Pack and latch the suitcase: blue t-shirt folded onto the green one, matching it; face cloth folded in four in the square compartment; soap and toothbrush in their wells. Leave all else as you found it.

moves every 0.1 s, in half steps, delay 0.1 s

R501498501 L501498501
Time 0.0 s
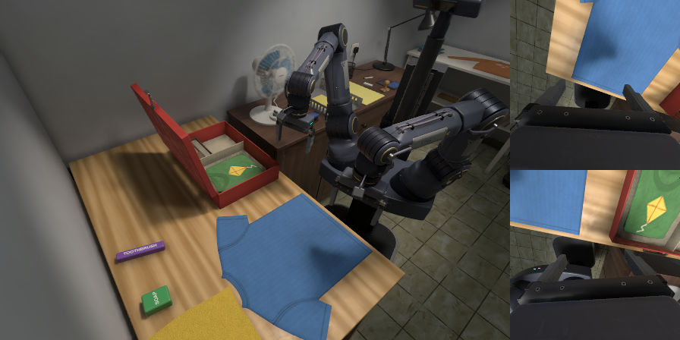C541 R536647454500600500419500559110e573574522 L571650378500600500419500559110e643584407

B504501495
B516504482
R501500499 L501500499 B532507464
B545510449
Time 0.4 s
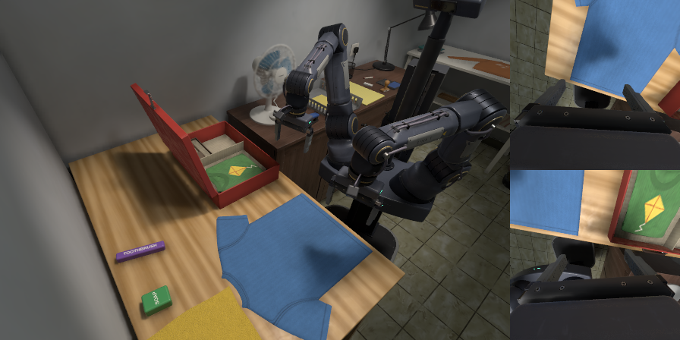C541 R534647454500600500421500562110e572574521 L566649378500600500421500562110e640584405

B552511440
B555512437
B551511441
B542509451
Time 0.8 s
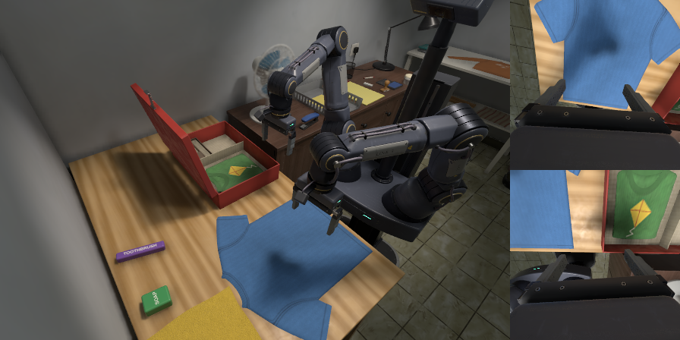C541 R520647453500600500433500575110e570574513 L538650371500600500433500574110e618584387

B530506465
B515503482
hold
hold
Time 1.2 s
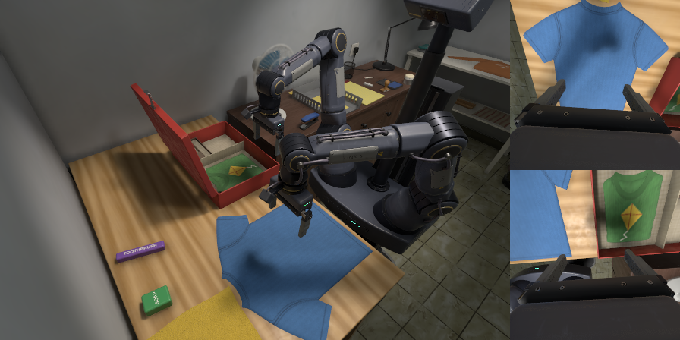C541 R513647454500600500440500580110e568574508 L524650371500600500440500580110e602584378

hold
hold
hold
hold
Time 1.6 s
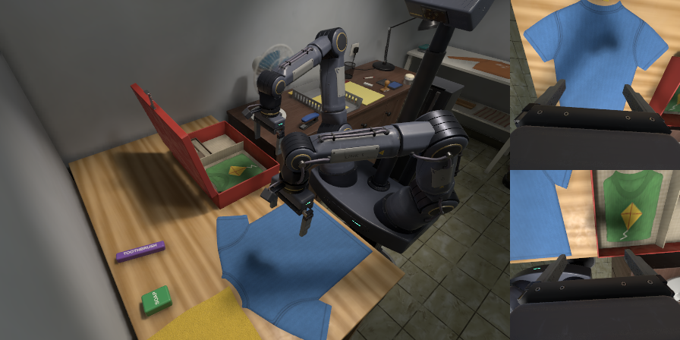C541 R513647454500600500440500580110e568574508 L524650371500600500440500580110e602584378

hold
R519500485500496500497 L509500484500500500497
R538502467500492500493 L515502465500500500493
R549504455500488500500 L521502454
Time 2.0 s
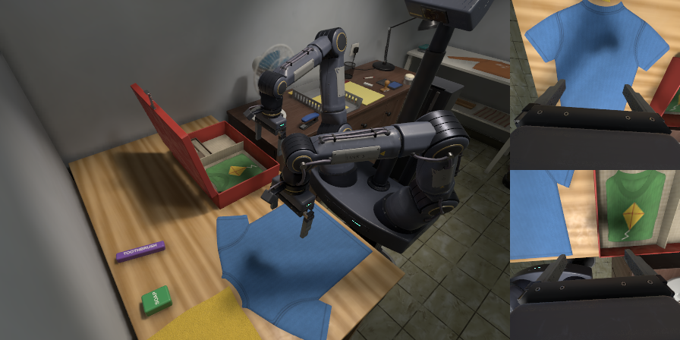C541 R516647452500600500439500579110e568574508 L525650369500600500440500580110e603584378

R554506452500486500488 L522504449500500500488
R556508451500486500500 L522508449
R560510446500484500495 L522510447500500500492
R564514442500484500500 L523512445
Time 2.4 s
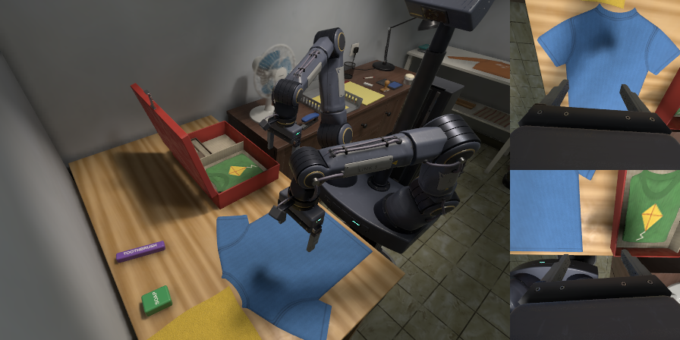C541 R527649441500600500431500572093e567574507 L529651359500600500440500580093e605584374

R569518439500482500494 L523516442500500500495
R571520437499482501500 L524520441
R569522436497480500494 L524522444500500500494
R571526435499480499500 L523526445
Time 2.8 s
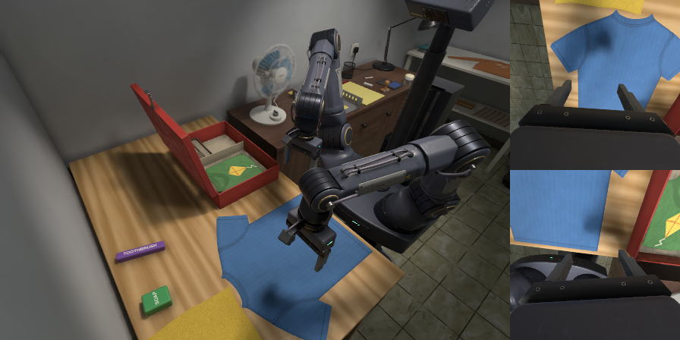C541 R541653428499600500422499563081e562574502 L534655346500600500440500580082e608584369

R575530433499480499493 L522530447499500501493
R574532434500480500500 L519532450
R574532434500480500494 L519534450500500500494
R571534432499480499500 L518536451
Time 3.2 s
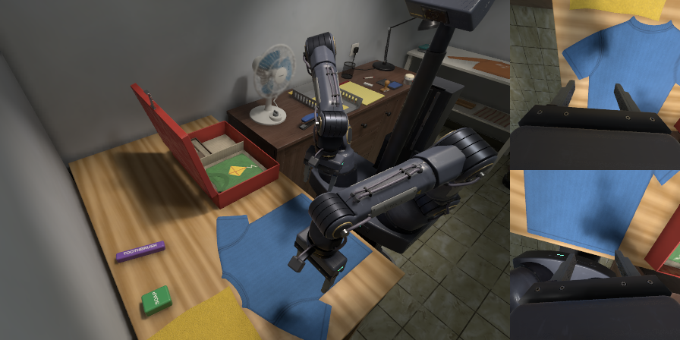C541 R557660414499600501413499550068e556574489 L538662335500600500440500580069e609586365

R568534438499480499495 L515536460500500500494
R565538440500480500500 L514536464
R564542442497480500494 L511536467500500500495
R558544445497482500500 L509536470
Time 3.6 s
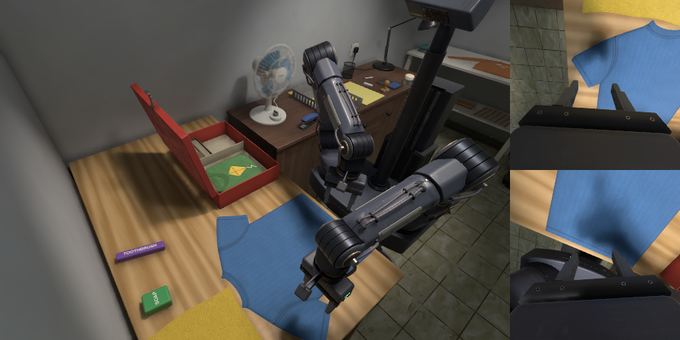C541 R571668400500600501407499536057e552576470 L541670326500600500440500580058e609589360

R556546448500484500496 L509536476499500501495
R553548451500484500500 L507538477
R549548455499484499496 L508540480500500500497
R545546460499486499500 L504542484
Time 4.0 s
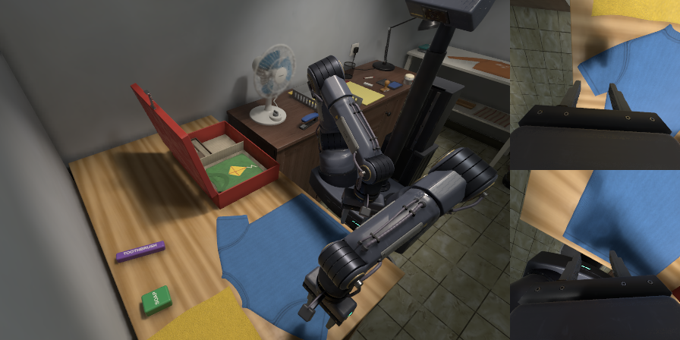C541 R583678389499600500403499525049e554580452 L543679320500600500440500580050e607592357

R539542463500486500497 L502540489500500500496
R537540469500488500500 L504538490
R529532475497490500500 L504532493
R518520486 L503518497
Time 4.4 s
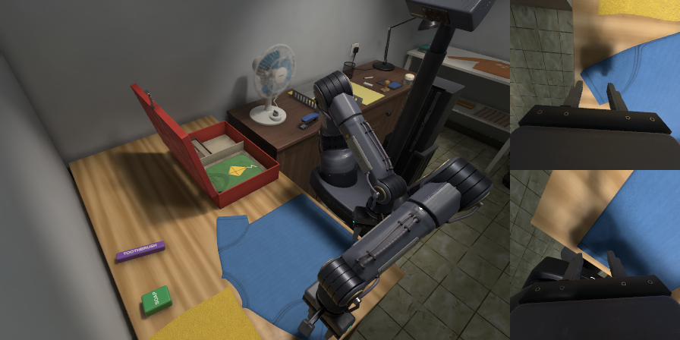C541 R591688381500600501401500515046e557586439 L543688317500600501440499580046e605596354

R506506497 L500504500
hold
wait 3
R502498504 L502496504
R502496504
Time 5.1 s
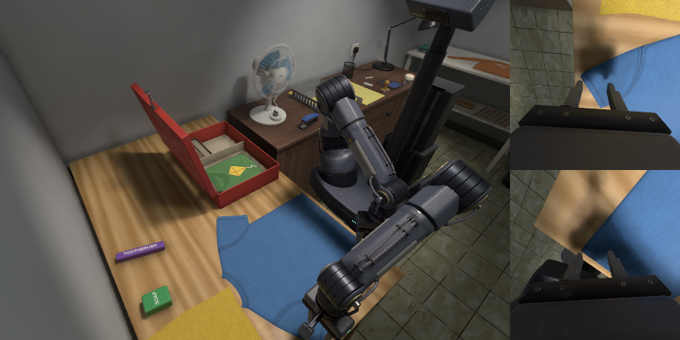C541 R592689379500600500401500514046e559588436 L543689316500600501440499580046e605597353

hold
R500498503 L500498503
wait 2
R500506503 L500506503
R499514501 L500514503
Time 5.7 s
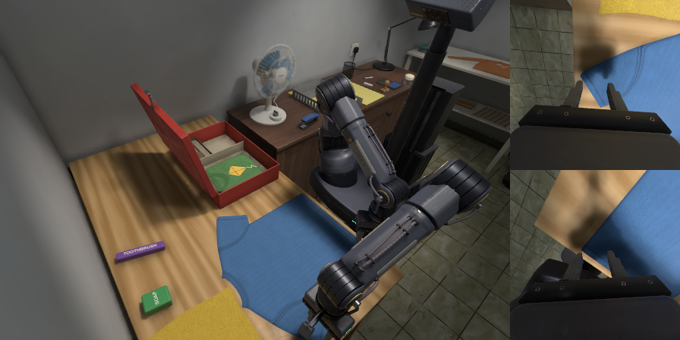C541 R592689380500600500401500514046e559587436 L543689317500600501440499580046e605597353

R499522501 L500520503
R500524500 L501522501
R501524501 L501524501
R501524501 L500524503
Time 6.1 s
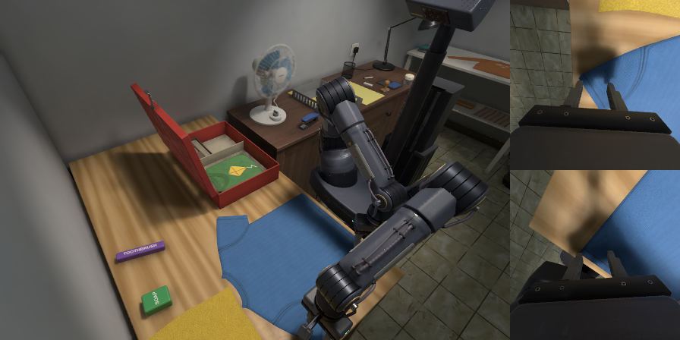C541 R592693380500600500401500514046e559589434 L543693317500600501440499580046e604598352

R499522501 L499522501
R499518501 L499516501
hold
L500500503
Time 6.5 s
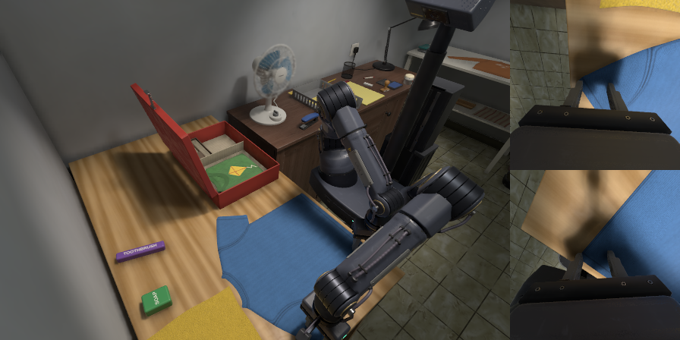C541 R592698379500600500401500514046e559591431 L543698316500600501440499580046e602601351

hold
R501500501
hold
R501502501 L501500501
L501502501
R500502503
hold
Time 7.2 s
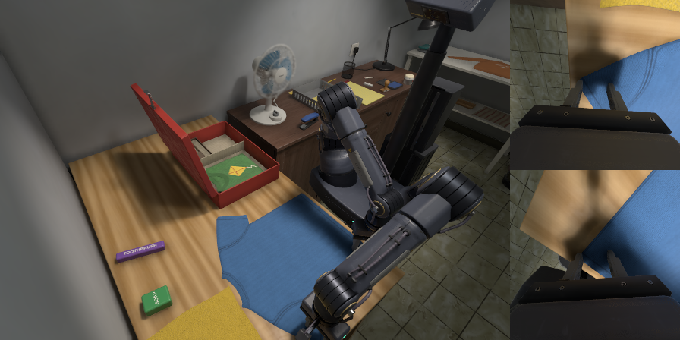C541 R592699379500600500401500514046e559591431 L543698316500600500440499580046e602601351

hold
R499504501500500500495 L499502504499500499495
R496504502500500500490 L497504506499500499490
R493504502 L496504507
R492504503500500500490 L498504509500500500490
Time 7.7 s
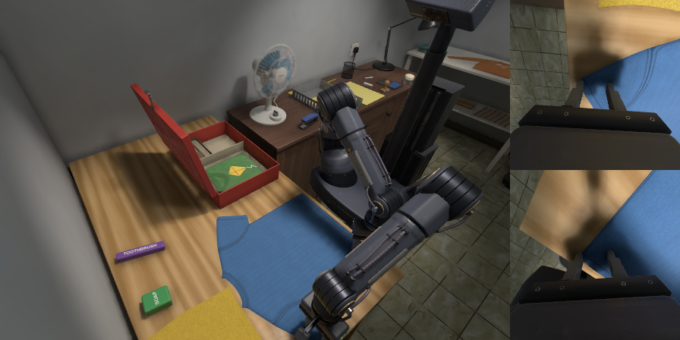C541 R592699379500600500401500514046e559591431 L543699317500600500440500580036e601601351

R492504503500500500490 L498504509
R493504505500500500490 L498502509500500500493
R493504505 L498504509
R493504505500500500494 L496504507500500500495
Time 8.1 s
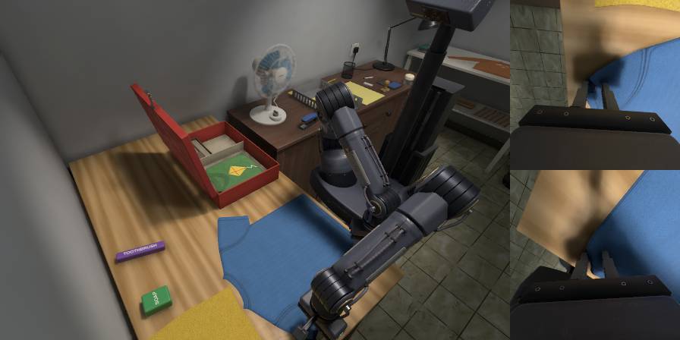C541 R590699379500600500401500514026e558591432 L542699318500600500440500580025e601601352

R492504503 L495504509
R492504503501500501495 L498504509500500500495
R492504503 L498504509
R493504505500500500495 L498504509501500501495
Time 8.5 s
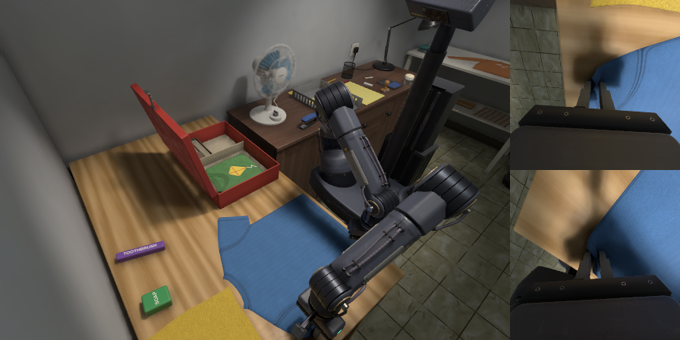C541 R589699380500600500401500514015e557591432 L541699319500600500440500580016e601601352

R493504505 L498504509
R493504505500500500497 L498504509500500500497
R493504505 L496504510
R493504505500500500495 L496504507500500500495
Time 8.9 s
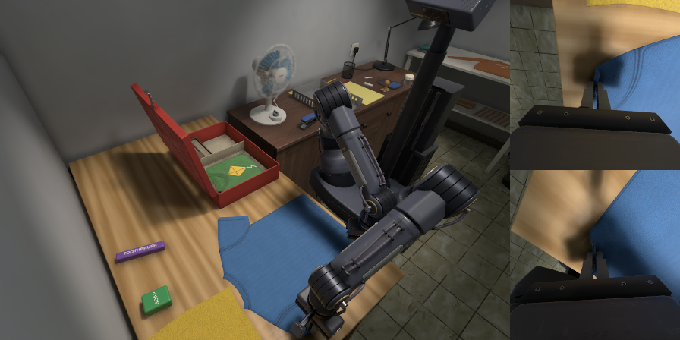C541 R588699380500600500401500514005e557591432 L541699320500600500440500580006e600600353

R492504503 L496504507
R493504505 L498504509
R493504505
R496504504e494506497
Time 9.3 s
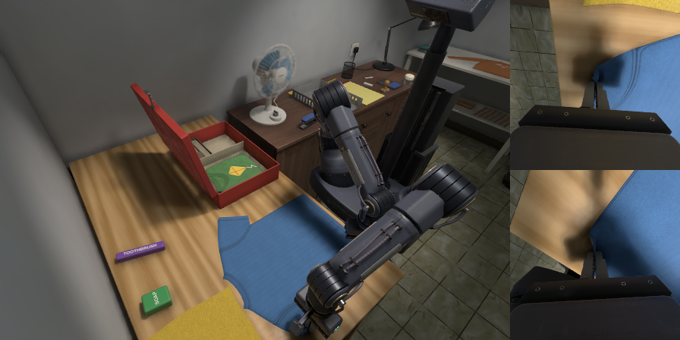C541 R587699380500600500401500514003e556591433 L540699321500600500440500580004e600600353

Re494506497 L499504504
hold
hold
hold
R499498504499506501500 L500490503499500499500
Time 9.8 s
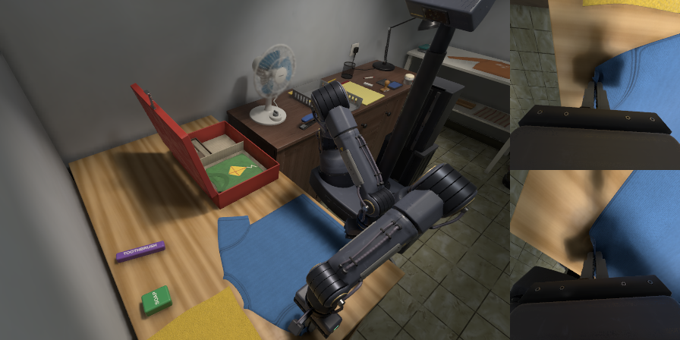C541 R587699380500600500401500514003e555591433 L540699321500600500440500580004e600601353

R499490504496512502500 L500476506497500497500
R499486504492516500500 L497468506496500496500
R500486503492518500500 L497466506496500496500
R499486504492520500500 L495464509494500497500
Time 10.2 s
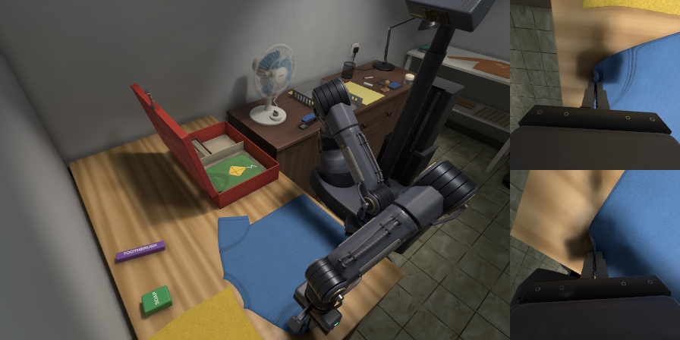C541 R586697380500600497402500521003e556589435 L540695321501600498440502580004e600599355

R499486504492520500500 L495466512493500496500
R499486507490520499500 L491466516494500495500
R496486507491522498500 L489464517494500495500
R495486509491524498500 L487464520494500495500
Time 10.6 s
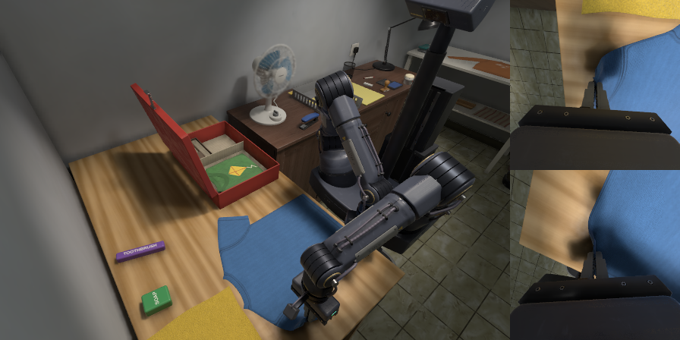C541 R586694381499600490406502535003e558586439 L538688323504600494440507580004e599596359

R495486509489524498500 L483466525493500496500
R495486512489524498500 L481468529493500496500
R494486513489526498500 L479466532493500493500
R492488515488528495500 L476470535493500493500
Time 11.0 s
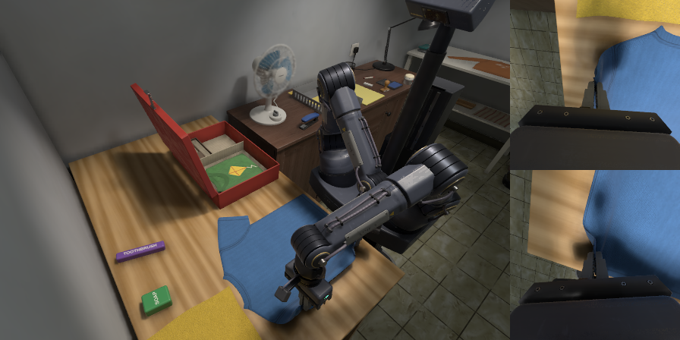C541 R585692382499599483414507550003e560582445 L535681328507599490440513579004e597594364

R491490513488526495500 L473474538491500495500
R489490515488526495500 L471478541491500495500
R491490516487528494500 L471480544491500495500
R491492516487528494500 L469486545493500493500
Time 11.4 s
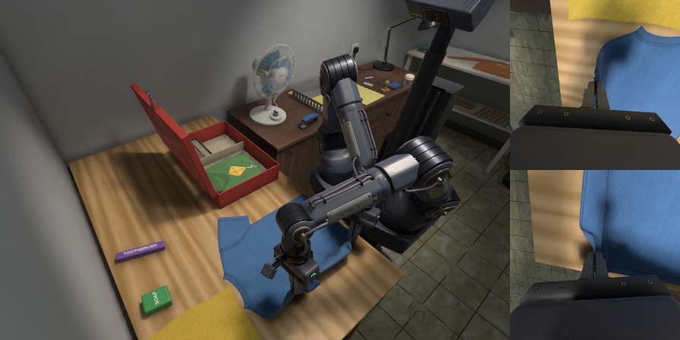C541 R583689385498597475426515565003e563578452 L529675336512598484441520578004e593595370

R491496516487528494500 L467488548494500495500
R489498517488528492500 L465496547493500496500
R491498516488526492500 L469500542493500496500
R495498512491516495500 L483500528496500496500
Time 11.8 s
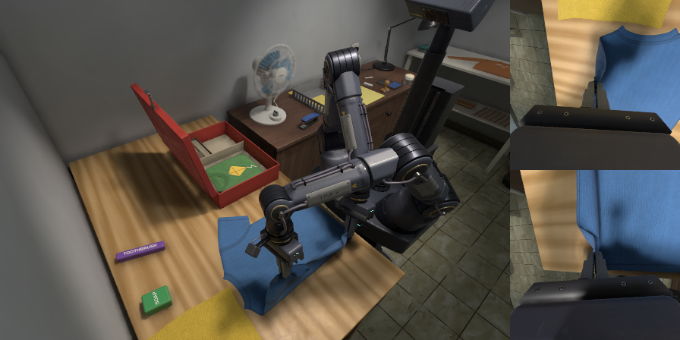C541 R580688388497594467442526577003e566575458 L521673345516596479442526577003e586597376

hold
hold
hold
L501498501
